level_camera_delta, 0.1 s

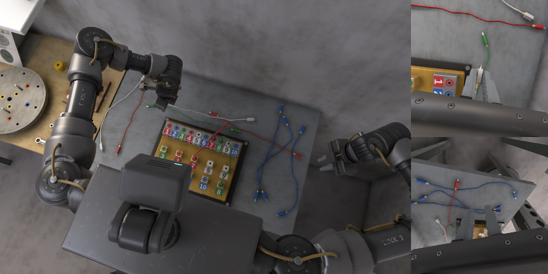R 370 1041 224, -31 95 -3, 11 0 -99, 21. L -216 1109 499, -24 96 12, 40 -2 92, 13. Base. Camera 1238, -4 95 30, 100 4 0

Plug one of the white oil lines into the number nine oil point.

R500500500500500500500 L508482458492494483487 B500500500
